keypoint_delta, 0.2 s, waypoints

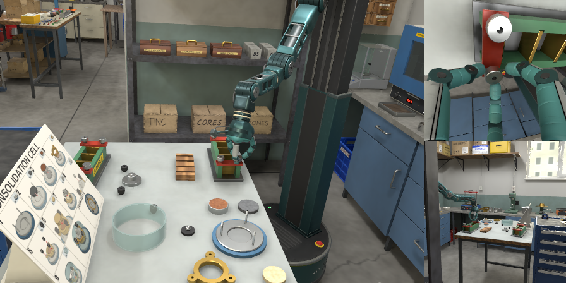R 138 605 1188, 8 97 23, 31 -24 92, 30, tips 0 -26 151, 23 13 153, -16 9 150. Base. Camera 1538, 3 42 91, 100 -7 0

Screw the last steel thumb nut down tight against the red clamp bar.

R512500497494499505453501501t500501500i500500500m506497497 B500500500
